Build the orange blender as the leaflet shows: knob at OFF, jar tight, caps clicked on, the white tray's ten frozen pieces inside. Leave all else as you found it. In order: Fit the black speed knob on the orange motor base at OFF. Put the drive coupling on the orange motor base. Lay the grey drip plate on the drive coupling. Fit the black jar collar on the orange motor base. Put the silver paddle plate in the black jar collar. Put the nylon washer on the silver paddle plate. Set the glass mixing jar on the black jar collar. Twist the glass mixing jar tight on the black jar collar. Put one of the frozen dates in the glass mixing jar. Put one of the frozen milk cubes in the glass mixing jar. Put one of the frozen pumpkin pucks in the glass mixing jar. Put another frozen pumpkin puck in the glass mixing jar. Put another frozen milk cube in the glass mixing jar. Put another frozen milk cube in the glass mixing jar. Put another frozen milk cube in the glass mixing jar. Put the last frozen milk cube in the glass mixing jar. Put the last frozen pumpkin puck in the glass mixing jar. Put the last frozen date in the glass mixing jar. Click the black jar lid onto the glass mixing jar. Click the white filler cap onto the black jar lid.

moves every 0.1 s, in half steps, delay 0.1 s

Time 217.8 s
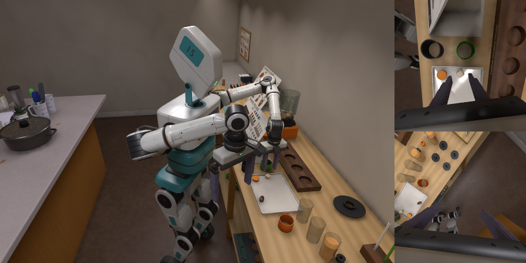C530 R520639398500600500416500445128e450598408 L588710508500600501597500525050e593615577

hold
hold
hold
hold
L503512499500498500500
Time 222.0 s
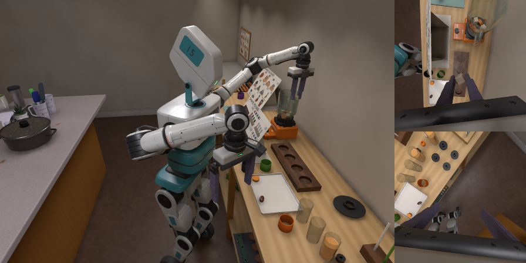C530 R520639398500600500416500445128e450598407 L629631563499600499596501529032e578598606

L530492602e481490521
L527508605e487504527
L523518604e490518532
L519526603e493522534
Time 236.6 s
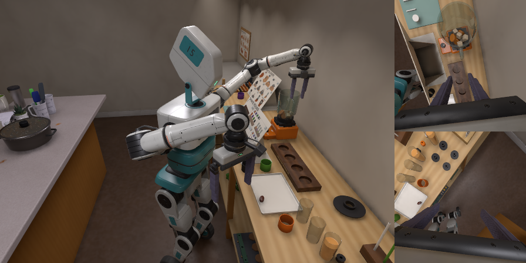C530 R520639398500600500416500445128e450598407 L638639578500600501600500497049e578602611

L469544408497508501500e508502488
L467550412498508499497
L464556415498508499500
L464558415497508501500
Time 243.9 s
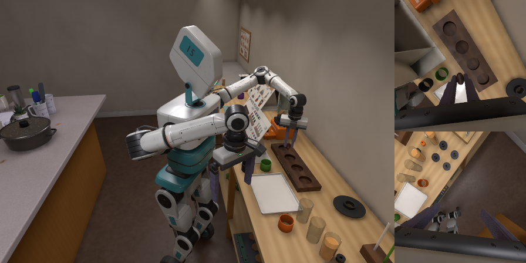C530 R520639398500600500416500445128e450598407 L616684524500600500593500462023e588607594

L534440578e480496550
L534440578e479496546
L534438578
L532438577
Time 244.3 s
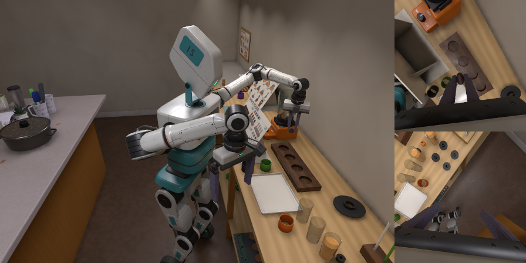C530 R520639398500600500416500445128e450598407 L624669544500600500593500462023e583607606

L532440577
L534440578
L534440578
L531442581
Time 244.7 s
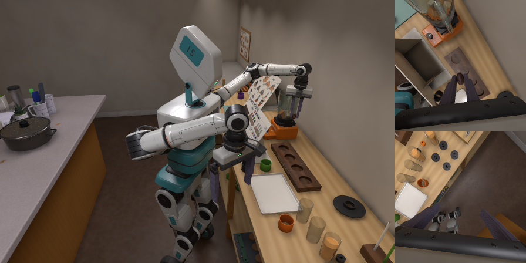C530 R520639398500600500416500445128e450598407 L630657559499600500593500462023e580607612

L529448585e489488509
L530454589e489488507
L527462593e491494508
L524470596
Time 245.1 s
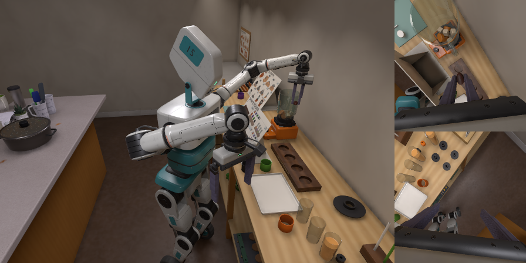C530 R520639398500600500416500445128e450598407 L637646578499600499593500462023e577605615

L521480599
L518488602
L517494604
L515502604
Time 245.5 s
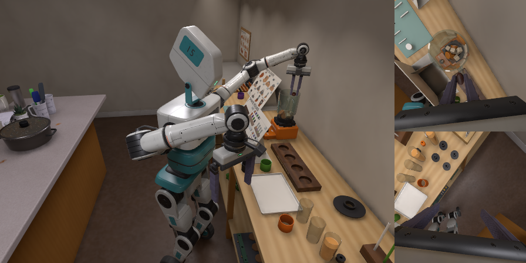C530 R520639398500600500416500445128e450598407 L642641602499600499593500462023e576606617

L515518597
L514536588
L509558564
L505574537
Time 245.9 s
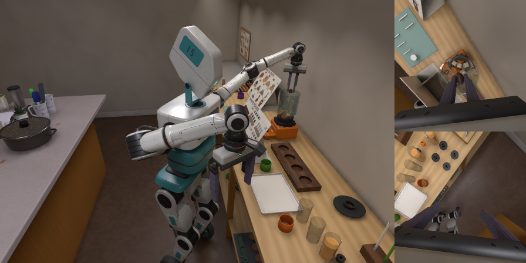C530 R520639398500600500416500445128e450598407 L644646622499600500593501462023e576608618

L503582516
L503582503500500500513
L503572499
L500554500
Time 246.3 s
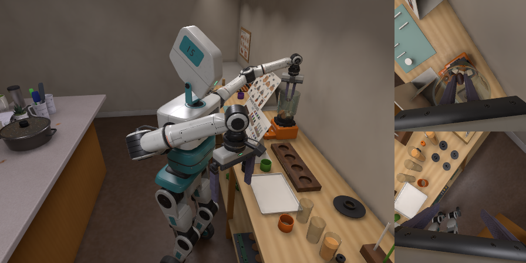C530 R520639398500600500416500445128e450598407 L645662626499600501593501462023e574618626

L498528499
hold
hold
hold
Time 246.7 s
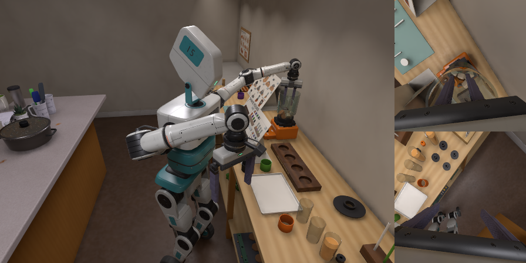C530 R520639398500600500416500445128e450598407 L645669626499600501593501462036e573622629

hold
hold
L500480500
L500456500
L500432500
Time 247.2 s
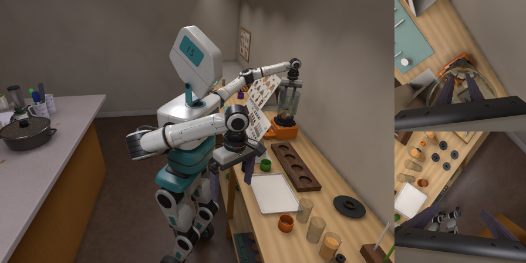C530 R520639398500600500416500445128e450598407 L645667626499600500593501462036e573621629

L501414498
L499406491
L493410481500500500514
L487428456e494450473
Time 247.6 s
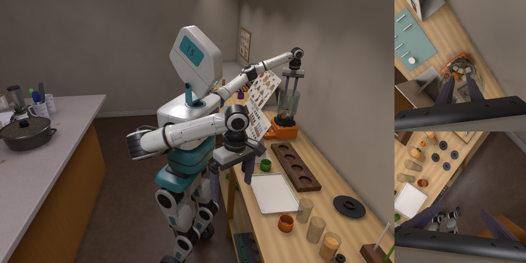C530 R520639398500600500416500445128e450598407 L645650625499600500593500462036e576612621

L480450433502502501527e482456490
L474470418e480472504
L472488411500502500507e484488510
L472504409e494502511
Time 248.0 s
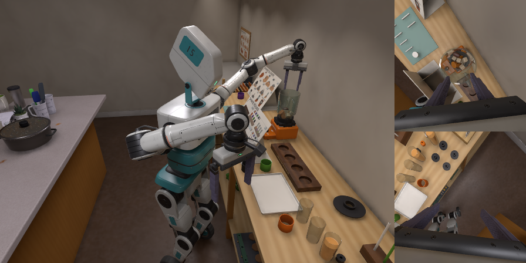C530 R520639398500600500416500445128e450598407 L641638612500600501592501461063e574603618

L474516410497502501505e501512509
L474524412e509520505
L476530417e510520503
L482528433
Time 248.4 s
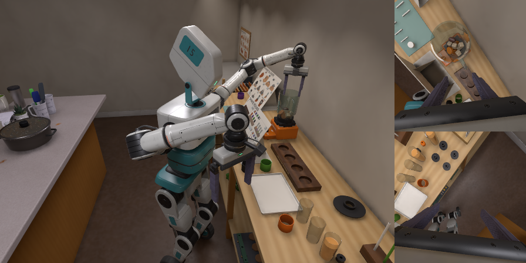C530 R520639398500600500416500445128e450598407 L635640592500600501592501460073e573605620

L486520453
L493510477
L498504493498502499503
hold
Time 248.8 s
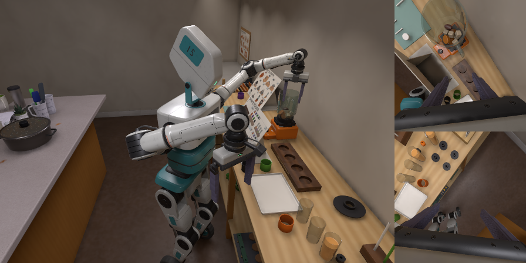C530 R520639398500600500416500445128e450598407 L632644582500600501592501460073e574606620

hold
hold
hold
hold
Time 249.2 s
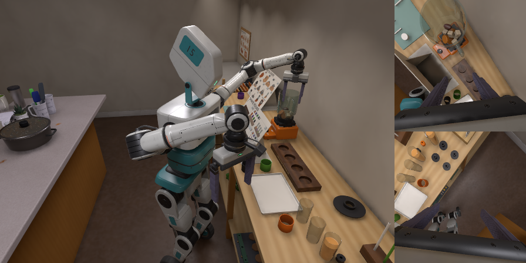C530 R520639398500600500416500445128e450598407 L632644581500600500591500459076e574607620

hold
B498500496
B491500485
B480500471
R494498500 L496496499 B470501457
B462502445
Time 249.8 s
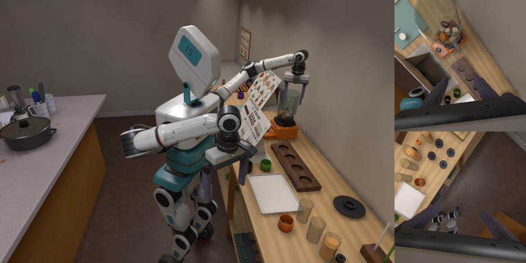C530 R514639398499600500415499448128e441598411 L632645578500600500590500457076e575607618

R496498501 L498498499500500500500 B457503436
L501500498 B454503431
B453503429
L500500500 B454503431
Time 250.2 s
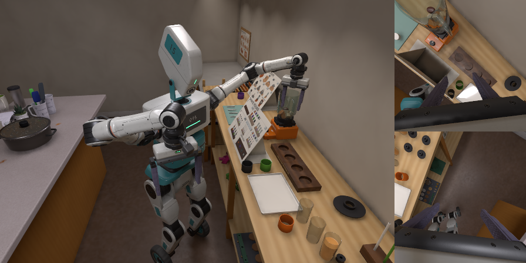C530 R470639405500600500406500466128e405598431 L622644558499600500580501439076e575606608

B458502437
B464502447
L502502501 B472501459
R504502499 B482501472
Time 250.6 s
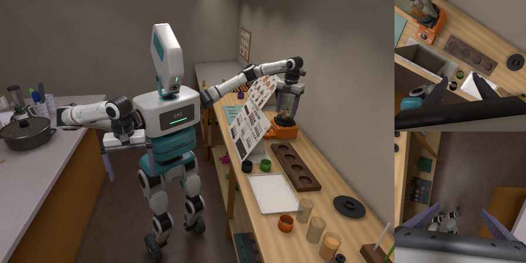C530 R431639420500600500401500485128e372598458 L609644541500600501566501425076e573606599

L504502501 B492500487
R505502497 L504502501 B503500496
B514500495
B525500489
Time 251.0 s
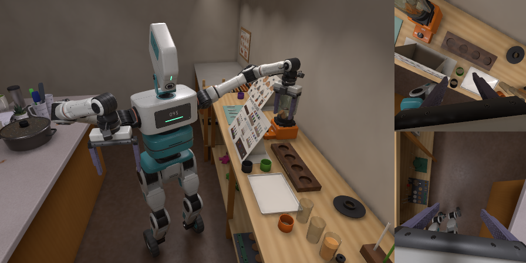C530 R421639426500600499400500490128e364598466 L605644537500600500562500422076e573607597

B534499484
B543499480
L501502496 B551499476
L501502496 B557499473
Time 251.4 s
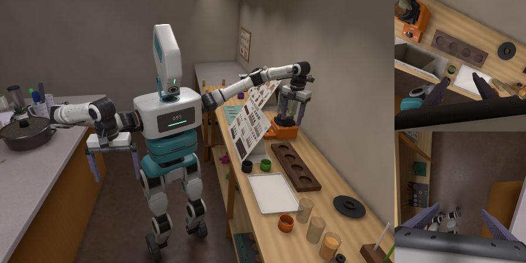C530 R422639414500600500400500495128e367598457 L611644517500600500559500419076e581607579

B562498470
B565498469
B566498469
B565498469
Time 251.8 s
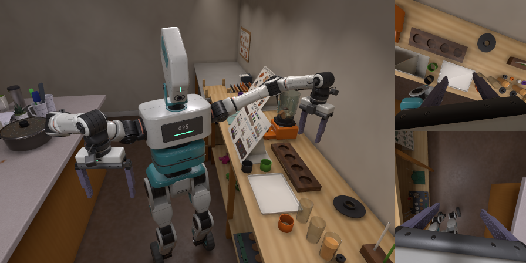C530 R422639396500600500400500502128e370598441 L618644484500600500552500415076e594606542

L500500500 B563498470
B558499473
B552499476
B545499479
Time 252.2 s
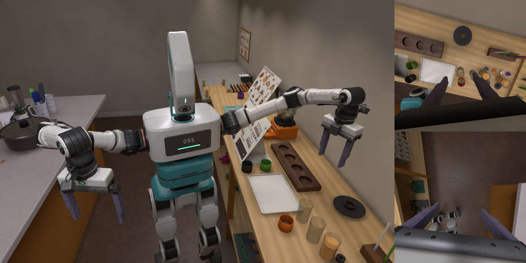C530 R420639371500600500401500513128e373598423 L624645438500600501543501410076e605606504

B536499482
L501498504 B526500487
B516500492
hold
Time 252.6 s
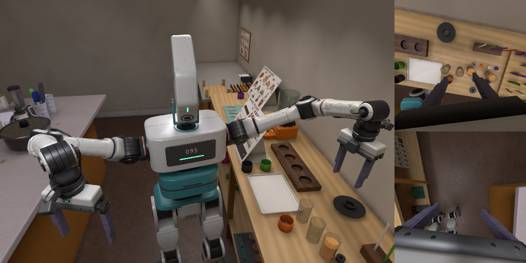C530 R417639358500600500402500518128e373598413 L625645414500600501538501408076e610606481

hold
L501500504 B500500500
L511514510
L526532519
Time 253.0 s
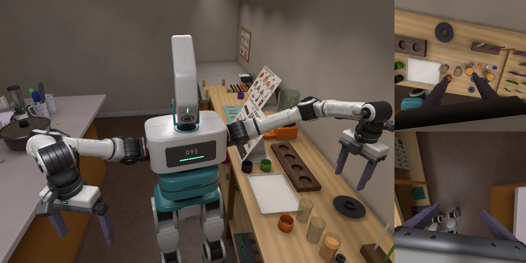C530 R417639357500600500402500519128e373598412 L625644413500600500538500407076e610607479

L540548532
L551560544
L556566547500498500500
L556568547
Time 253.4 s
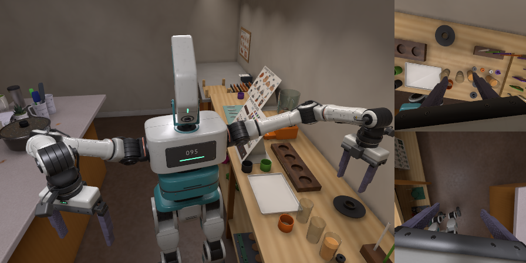C530 R417639357500600500402500519128e373598412 L631652417500600500538500407076e613615485

L556568547
L556566547
L556566547
L556566547501498498500
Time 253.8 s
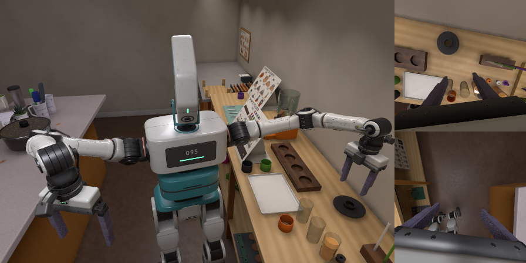C530 R417639357500600500402500519128e373598412 L645669429499600500538500408076e616627493

L556566547
L554566547
L554566547
L557566546
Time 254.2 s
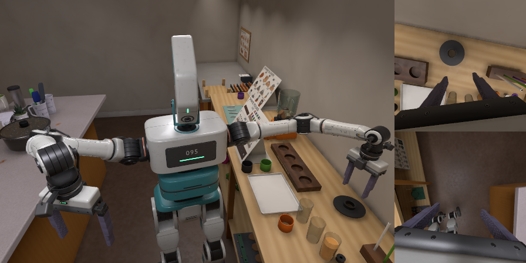C530 R417639357500600500402500519128e373598412 L656682438500600500539500408076e616636499

L557568546500498500500
L550566541
L531558527
L513544511
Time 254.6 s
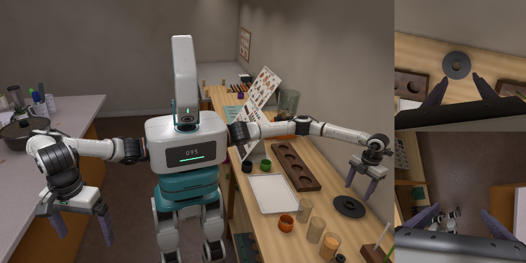C530 R417639357500600500402500519128e373598412 L669699449499600500540500408076e616639501

L504524501
L500508500
hold
hold
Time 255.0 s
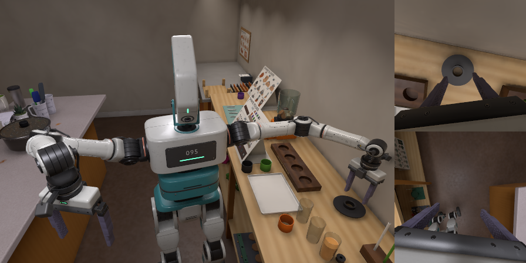C530 R417639357500600500402500519128e373598412 L671705451500600500540500408076e615640501

hold
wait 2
L501506504
L501512509
L500514513
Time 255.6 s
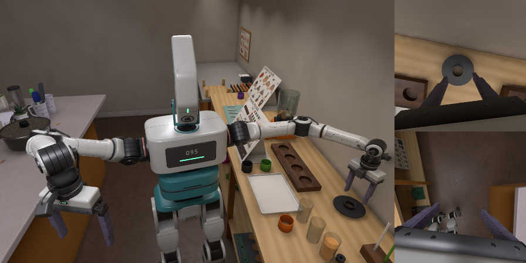C530 R417639357500600500402500519128e373598412 L671705451500600500540500408076e615640502

L499514510
L500520506
L501528503
L500542500e501496503
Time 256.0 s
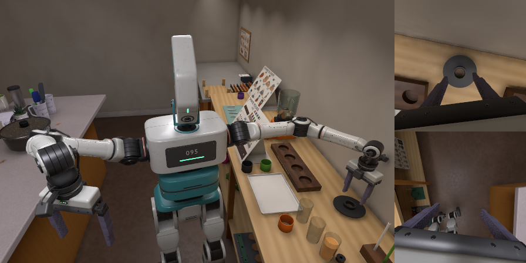C530 R417639357500600500402500519128e373598412 L671709453500600500540500408076e615642503

L500550500e502494501
L500544500e501494498
L500532500e501498498
L500522500e501498498
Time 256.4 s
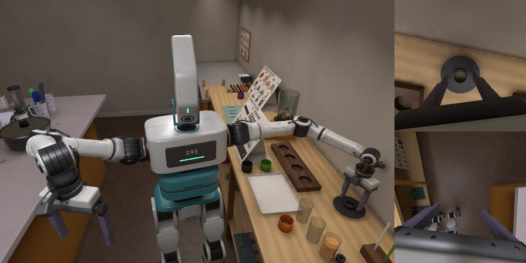C530 R417639357500600500402500519128e373598412 L671718454500600500540500408076e615641502

L500514500498500499460e502500501
L501508498499500497460
L500504500500500500460
L500502500
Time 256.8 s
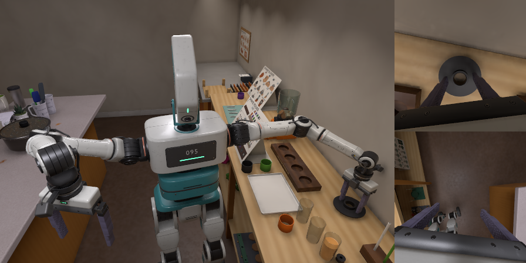C530 R417639357500600500402500519128e373597412 L671722453500600500540499408076e615640502

hold
hold
hold
L500500500500500500460
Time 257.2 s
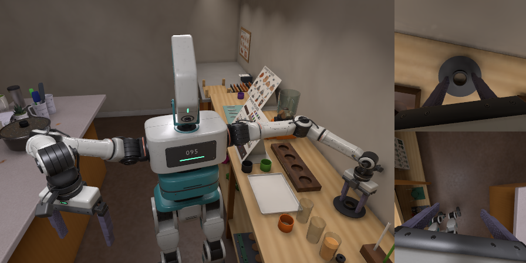C530 R417639357500600500402500519128e373598412 L671722453500600500540500408070e615640502

L500500500500500500490
L500500500500500500490
L500500500500500500490
hold
L500496500
L500478500
L499456497
